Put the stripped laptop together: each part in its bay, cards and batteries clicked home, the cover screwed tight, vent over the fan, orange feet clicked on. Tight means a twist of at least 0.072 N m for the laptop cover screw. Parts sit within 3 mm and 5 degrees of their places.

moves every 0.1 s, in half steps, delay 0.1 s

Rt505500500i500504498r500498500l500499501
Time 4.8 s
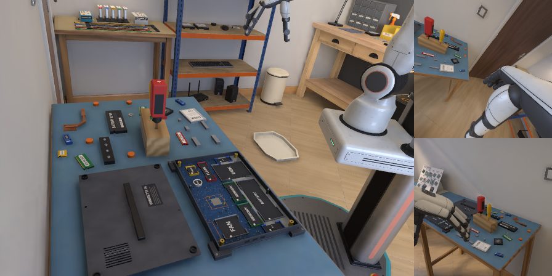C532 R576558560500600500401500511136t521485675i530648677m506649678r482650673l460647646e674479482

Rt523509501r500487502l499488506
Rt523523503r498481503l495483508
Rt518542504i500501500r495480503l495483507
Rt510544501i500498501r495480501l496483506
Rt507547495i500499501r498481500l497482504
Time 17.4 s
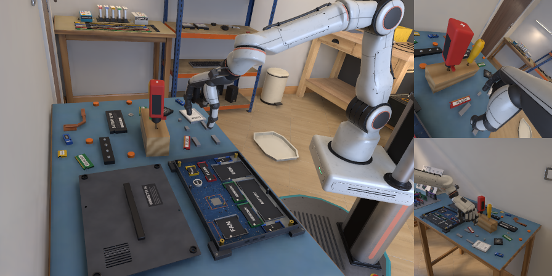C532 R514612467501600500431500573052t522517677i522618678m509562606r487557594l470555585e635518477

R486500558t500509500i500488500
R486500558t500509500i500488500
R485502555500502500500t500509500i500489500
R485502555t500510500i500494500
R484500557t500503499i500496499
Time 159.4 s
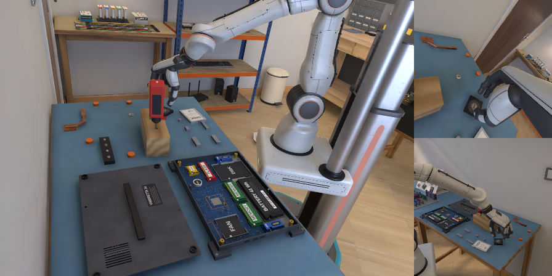C532 R479621509500600500416500555042t521535677i534598678m509598678r486557594l470555585e603511492

R501530498
R503534499
R503528499502500501500
R502520501
R502512501
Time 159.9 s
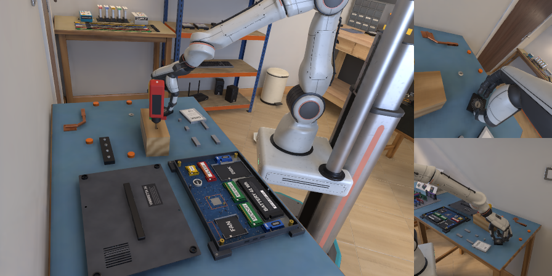C532 R479627509500600500416500555042t521535677i534598678m509598678r486557594l470555585e599511492

R502508501
hold
hold
R503508504
R503510504500502500500
R503512504t501499501
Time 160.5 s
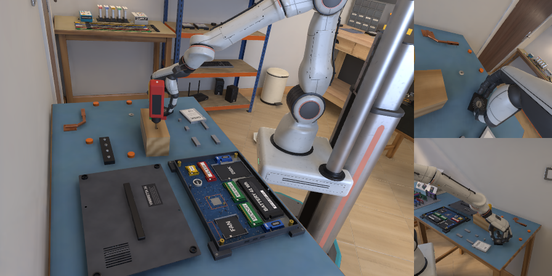C532 R479628509500600500416500555042t521535676i534598678m509598678r486557594l470555585e599511492

R503512504
R503512504502502501500
hold
hold
Rt501502500i500495499m500497500
Rt500504500i500493499m500495500
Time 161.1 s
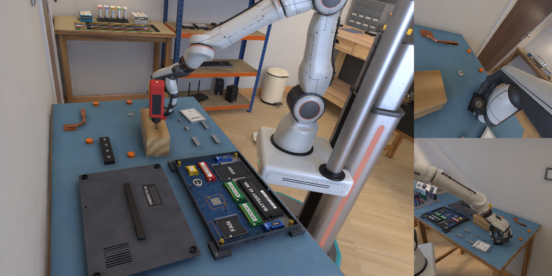C532 R479628509500600500417500556042t521535677i534598678m509598678r486557594l470555585e598511492

hold
Ri499496500m500495500
Rt500505500i499496501m500494500
Rt500506500
Rt500507500i500495500m500493499
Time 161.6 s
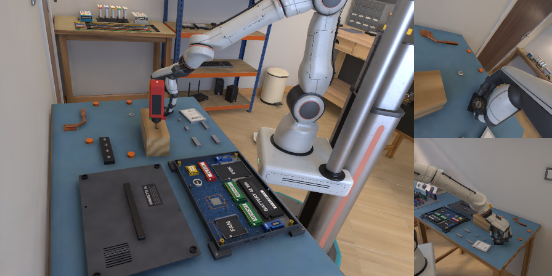C532 R479628509500600500417500556037t521535677i534592678m509595679r486557594l470555585e598511492

Rt501508499i500493499m500493499
Rt501503499i500492499m500497499
Rt501504499i500498500
Rt501513497i499495498m499494497r500500499l500501499
Rt502522495i498491497m499490496r500500496l501500496
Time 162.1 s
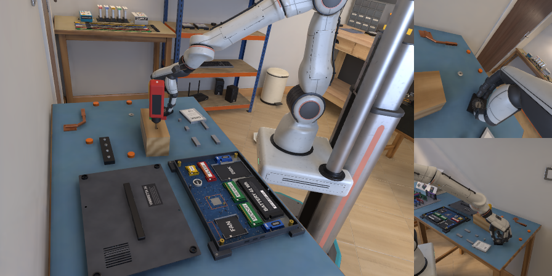C532 R479628509499600501417499556033t521536677i534587679m509593679r486557594l470555585e599511492

R506516501t503528493i498488496m499487495l501501496
Rr500500496l501501496
Rr500500496l501501496
Rr500500496
Rr500501496l500501497
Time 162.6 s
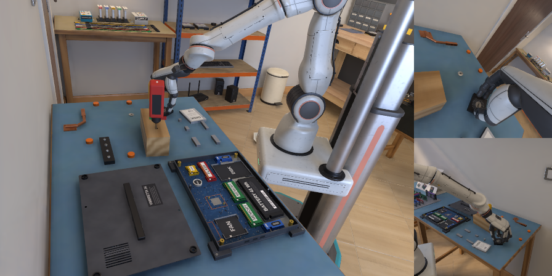C532 R479628509499600500417499556033t521536677i534588678m509593679r486557588l470557579e599511492

R507512499r500501496l500501497
R517498484
R531480466r500501496l500501497
R543464443
R554458425
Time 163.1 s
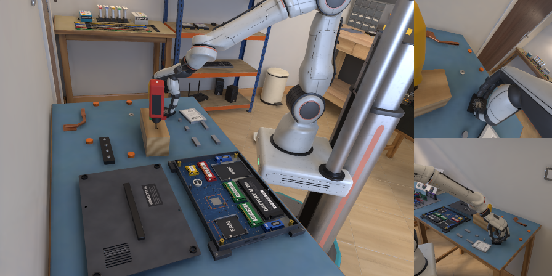C532 R482626506500600501417499556032t520537677i534587678m509593679r486558583l470558575e603511492

R561466412r499502498l500501498
R560472405
R557478403
R556480400497496496500
R554484400498484495500
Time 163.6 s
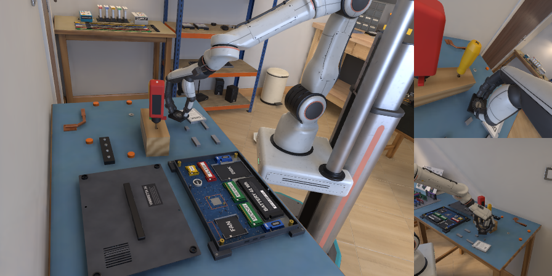C532 R497618483498600502417498556032t520537677i534587678m509593679r486560580l469559572e618511494

R550486398498470495500
R542490400497458496500
R537490402496446495500
R531492408496440495500
R528494415496442498500
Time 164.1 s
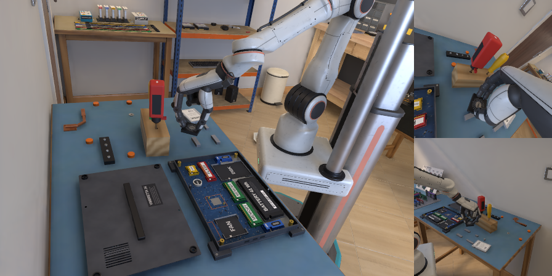C532 R508614456499600502404499529032t520537677i534587678m509593679r486560580l469559572e623512501

R524496418496442498500
R521496423496442498500
R520498425495440497500
R520498427495440497500
R517498432496444500500
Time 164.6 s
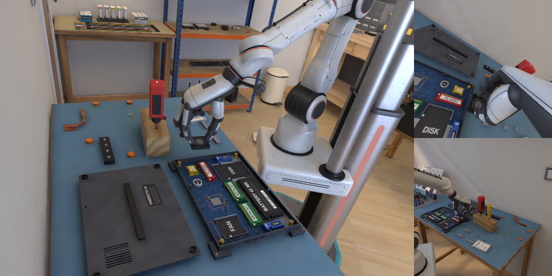C532 R515614434500600502403501476032t520537677i534587678m509593679r486560580l469559572e624512502

R516498438496448500500
R518500439496450500500
R518500439496450500500
R519502438496448498500
R519502436495446497500
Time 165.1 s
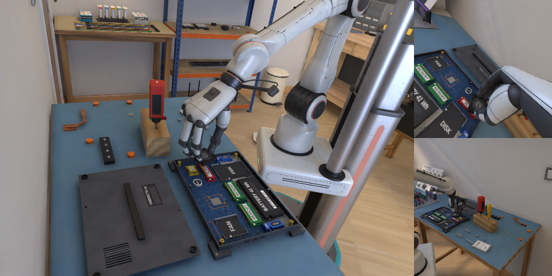C532 R519615417499600503426501433032t520537677i534587678m509593679r486560580l469559572e618511498

R523502433495444497500
R525502430496444498500
R527504426496442498500
R529506425495442497500
R530506423495442497500
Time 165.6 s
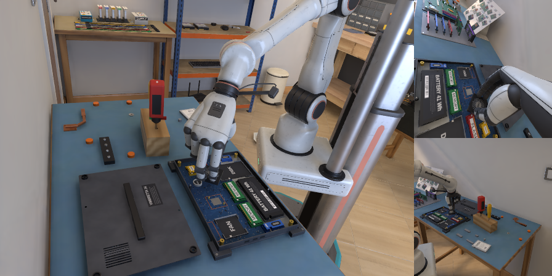C532 R525616399500600503469503405032t520537677i534587678m509593679r486560580l469559572e606511489

R533508418496442498500
R536512417496444498500
R538516418496448498500
R534520425496458498500
R526524441496472498500
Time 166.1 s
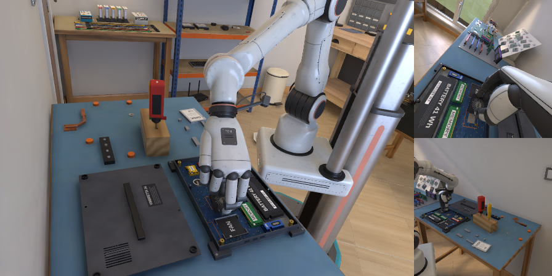C532 R534620377499600502521502402032t520537677i534587678m509593679r486560580l469559572e591514473

R517522462496484498500
R509512482
R505502496496498498500
hold
hold
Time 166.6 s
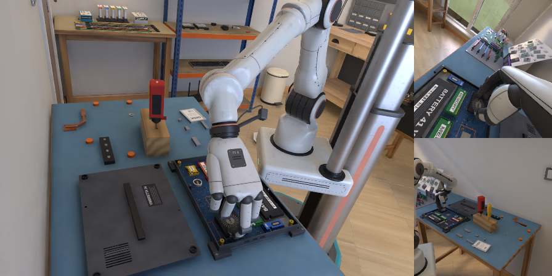C532 R538624368500600502535501406032t520537677i534587678m509593679r486560580l469559572e586518466

R503504499498502499500
R505508496498504499500
R505510496498504499500
R505512496500504500500
R504514497
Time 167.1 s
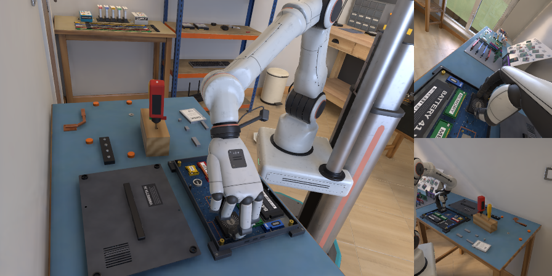C532 R538624367500600501532501405032t519536677i534587678m509593679r486560580l469559572e586517466

R503516499
hold
R498510504498500499500
hold
hold
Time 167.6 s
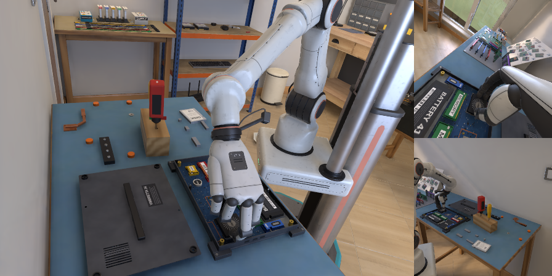C532 R539625367500600501531500405032t520536678i534586678m509593679r486560580l469559572e586518466

R501506503r500501499
R501504503t503520495i499496498m499493497r500500502l501499502
Rt502504498i500509500m499504499r500499505l501497507
R499502502t502493499i501517500m500511499r500499509l501498508
R500498500t502491499i500518500m500512499r500498507l501498510
R502494501t501489500i500515500r500499503l501499506
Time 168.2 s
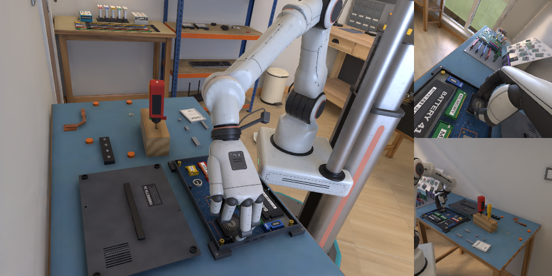C532 R538625367500600501531501405037t520537676i534593678m509597678r486559585l469557578e586518466

R501484503t501492500i499505500m500503500r500500503l501498504
R500476504t500498501r500500503l500499502
R494472524500504500500t500501500l500500501
R490474551500508500500i500499500r500500502
R484480579500514500500r500499502
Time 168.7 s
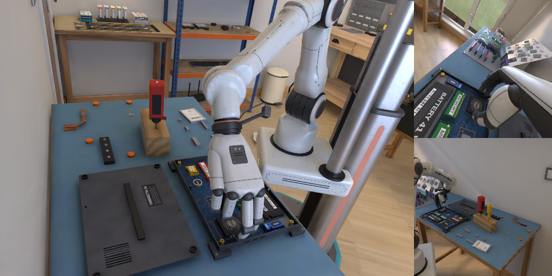C532 R538621369500600501530501405058t522526677i533606678m509605677r486558591l469555585e588516468

R478486599500520500500
R476492607500526500500
R476496609503528499500i500499500
R476498612503530499500r500500501
R476498613503532499500
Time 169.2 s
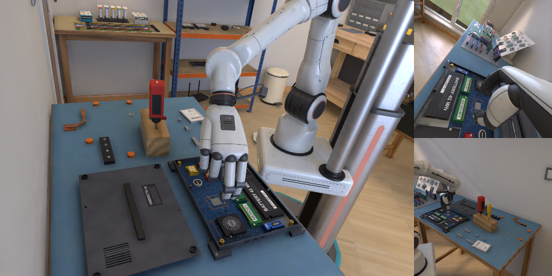C532 R533618394501600499511499401056t522528676i533605678m509605677r486557593l469555585e599511484

R476498613502534501500
R476498612504536500500
R476498612504538500500
R474498612504538500500
R474498612504538500500
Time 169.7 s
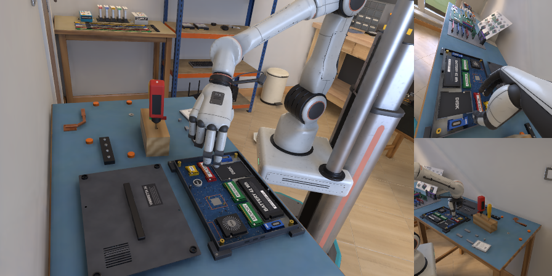C532 R526618424501600498478499402056t522528676i533605678m509605677r486557594l470555585e615511494

R475500611504536500500
R476500613504538500500
R476498613504538500500
R476498613504536500500
R474500612504536500500
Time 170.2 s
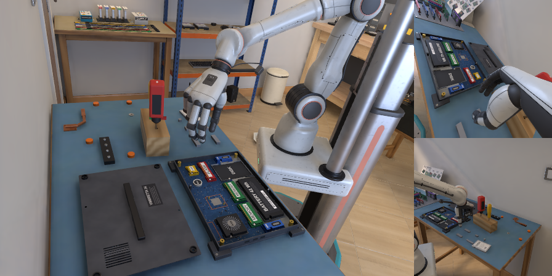C532 R520617454501600498445499416056t522528676i533605678m509605677r486557594l470555585e628512493

R474500612504534500500
R473498614504534500500
R474500612504532500500
R475502611504528500500
R476506607504524500500
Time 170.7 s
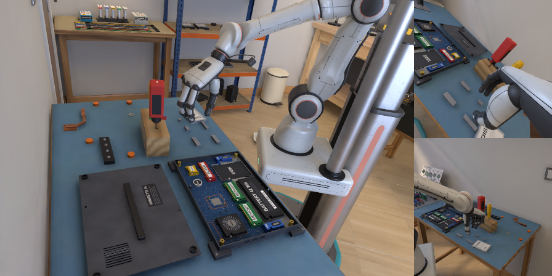C532 R514617483500600498422499438056t522528676i533605678m509605677r486557594l470555585e628513487

R478512595504520500500
R483520572504514500500
R488522550503508499500
R495516527
hold
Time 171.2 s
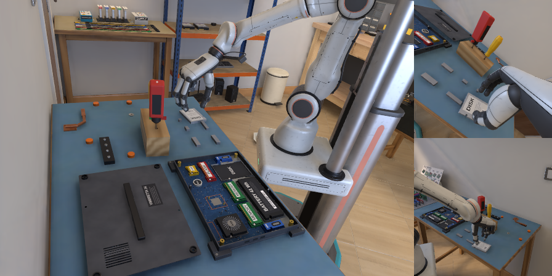C532 R509621505500600498413499451056t522528676i533605678m509605677r486557594l470555585e619511487

hold
hold
R500514500502500501500
R498528499504500502500
R500532500
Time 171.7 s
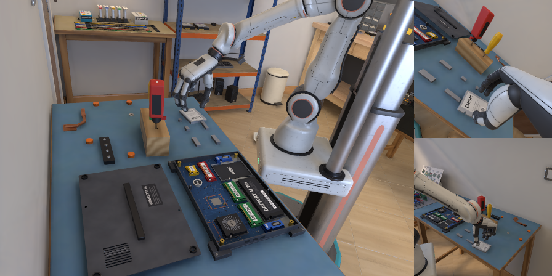C532 R509623506500600499413500451056t522528676i533605678m509605677r486557594l470555585e617511488

R500526500
R500518500500500500500
R500512500
R502510501
R502508501
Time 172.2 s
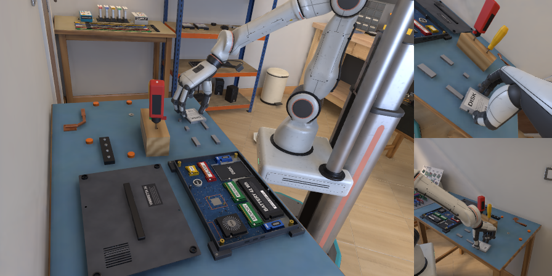C532 R508629506500600501413501451056t522528676i533605678m509605677r486557594l470555585e615511489

Rt500502500i500499500m500499500r500500499
Rt500505500i500497500m500498500r500500497l501500497
Rr500500496
Rm500497500r500500496l501501496
Rt500505500i500497500r500501497l500501498
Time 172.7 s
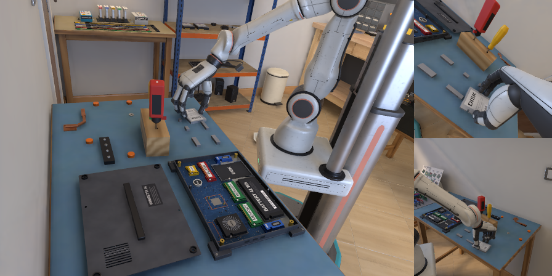C532 R509629506501600501413501451054t522529676i533603678m509605678r486557591l470556582e615511489

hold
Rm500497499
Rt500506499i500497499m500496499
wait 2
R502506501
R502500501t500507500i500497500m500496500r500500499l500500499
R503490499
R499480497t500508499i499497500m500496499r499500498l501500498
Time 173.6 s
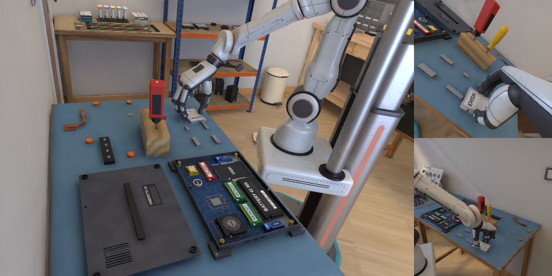C532 R508628506500600501413501451049t522531676i534601677m509603677r486558588l470557580e615511489

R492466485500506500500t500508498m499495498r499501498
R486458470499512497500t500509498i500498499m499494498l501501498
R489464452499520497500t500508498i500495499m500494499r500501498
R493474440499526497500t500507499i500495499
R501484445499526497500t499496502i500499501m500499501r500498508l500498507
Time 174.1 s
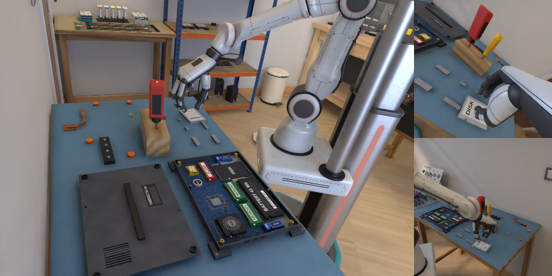C532 R506620500502600500409502459034t522541674i533596677m509597676r486559586l470557578e621511487

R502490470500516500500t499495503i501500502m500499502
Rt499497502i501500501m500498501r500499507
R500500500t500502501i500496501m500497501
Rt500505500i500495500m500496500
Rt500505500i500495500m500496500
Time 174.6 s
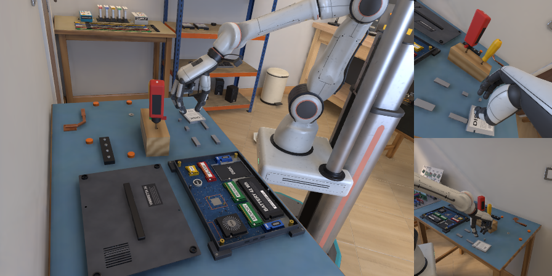C532 R506618493502600500404503471032t521540676i534593678m509593678r486557594l469555585e628512488

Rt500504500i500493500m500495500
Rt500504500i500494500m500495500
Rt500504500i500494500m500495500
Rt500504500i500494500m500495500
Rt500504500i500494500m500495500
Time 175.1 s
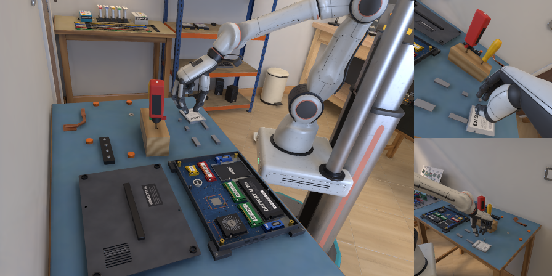C532 R506618493502600500404502471017t521547677i534584678m509586678r486557594l469555585e628512488

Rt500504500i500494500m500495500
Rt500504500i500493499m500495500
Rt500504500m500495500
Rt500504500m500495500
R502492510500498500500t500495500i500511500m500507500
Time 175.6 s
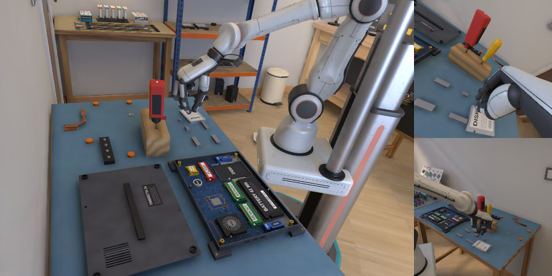C532 R506618493502600500404502471002t522553677i534574678m509578678r486557594l469555585e628512488

R504478522500494500500t500488500i500519501m500514500
R509482540499488502500t500482500i500519501m500519500
R510500555500478504500t500481500i500519500m500518500
R508518554499478502500t500484500i500515500m500515500
R506528541500486500500
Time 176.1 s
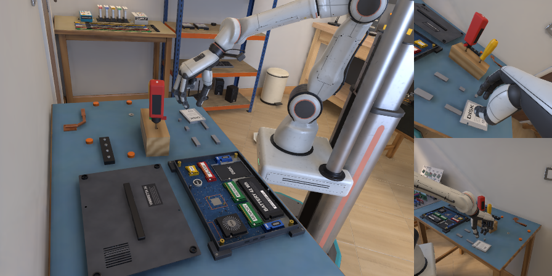C532 R508616500500600500408500462036t522538677i534594678m509595678r486557594l469555585e626512486

R504528522500494500500
R503514508
R501502503
hold
hold
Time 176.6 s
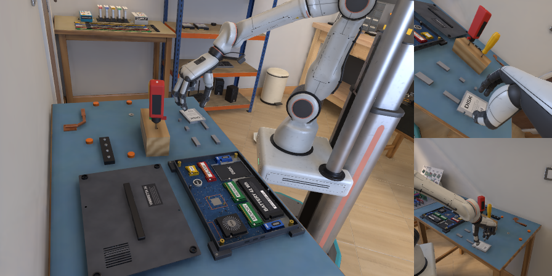C532 R508621506500600500410500456056t521528677i534605678m509605678r486557594l469555585e620511487

R500516500
R500532500500498500500
R500536500
R502528501
R502520501
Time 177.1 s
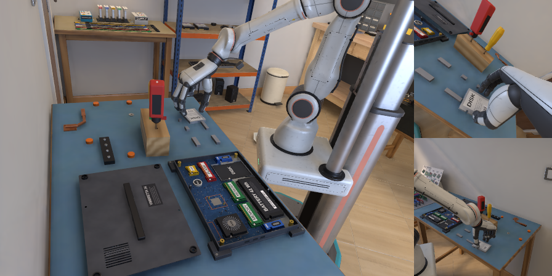C532 R508627506500600500411500455056t521528677i534605678m509605678r486557594l469555585e617511488

R502514501
R500508500
Rt500501500
hold
R502506501
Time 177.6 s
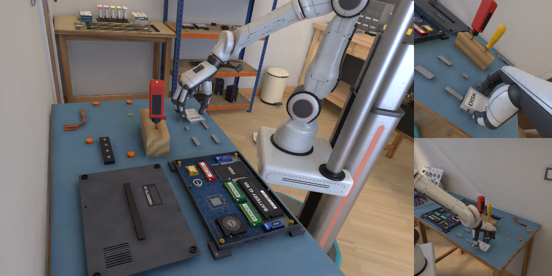C532 R508629506500600500411500455056t521527676i534605678m509605677r486557594l469555585e615511489

Rt500504500i500496499
Rt500505500i500494499
Ri500499500
Rt500505500
hold
Rt500505500
Rt500506500
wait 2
Rt500506499
R500508500t500507499
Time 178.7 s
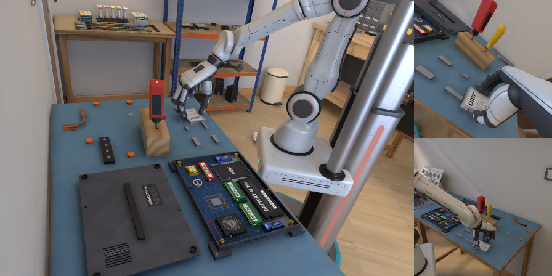C532 R509628506500600500411500455052t521531677i534603678m509606678r486557594l469555585e616511489

hold
Rt500505500
hold
hold
Rt500505500
hold
hold
Rt500506500
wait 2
Rt500507499
hold
Ri499497500m500498500
Rt501516497i499493499m500494499r500501497l501500497
Rt502525493i499488497m500489497r500500496l501501496
Rt502528492i499488497m500488496r500500496
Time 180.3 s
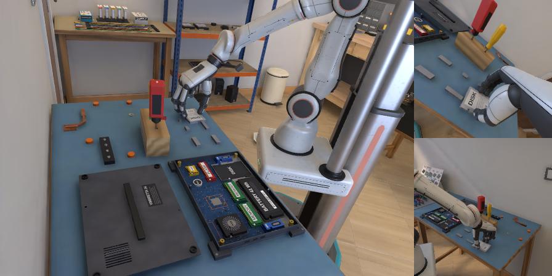C532 R509628506501600500411501455049t522534677i533602678m509605678r486557593l470555584e616511489

Rm499489497r500500496l501501496
Rr500500496
Rr500501496l501501497
Rr500501496l500501497
hold
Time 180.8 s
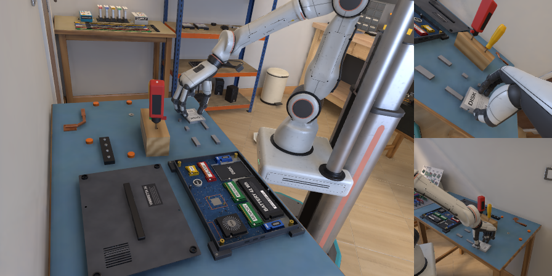C532 R509628506500600500411500455047t521534677i533600677m509605678r486557587l470557578e616511489

R500506500r499501496l500501497
R500500500
R498490499r499501497l500501497
R497480496500500500500
R492466485500504500500r500502498l500501498
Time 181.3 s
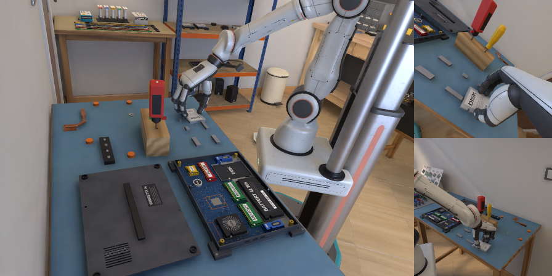C532 R508628506500600500411500455047t521535677i533600678m509605678r486559582l469559574e616511488

R488460471499510497500
R488464453499518497500
R493474444499524497500
R501482445501526498500
R506484449500524500500
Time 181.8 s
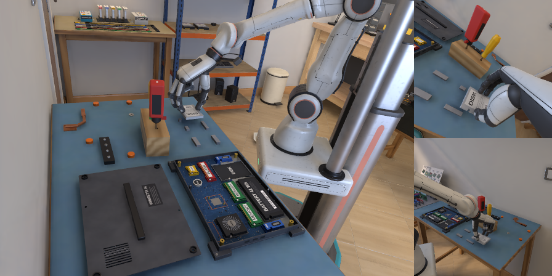C532 R506620497503600500406502466047t520535677i533600678m509606678r486560580l469560572e624512487

R509486453500522500500
R510488458500522500500
R511490461500522500500
R512492463500520500500
R511492465500520500500
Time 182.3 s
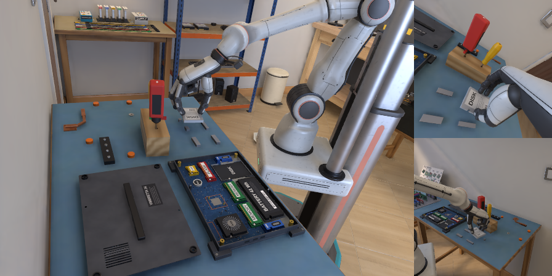C532 R508616485503600501401503487047t520535677i533600678m509606678r486560580l469560572e635514491

R511490465500522500500
R514492464500522500500
R514494464502522501500
R516494461502526501500
R518494455502528501500
